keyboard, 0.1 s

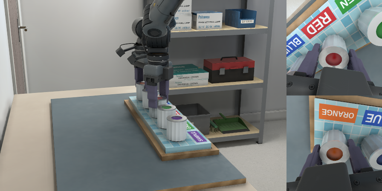R -1 378 1380, 0 100 0, 52 0 -85, 54. L 45 378 1194, 1 100 0, -55 0 -84, 57. Base. Camera 474, 0 29 96, 100 1 0

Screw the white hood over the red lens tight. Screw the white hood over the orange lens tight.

R> z16 L> z13
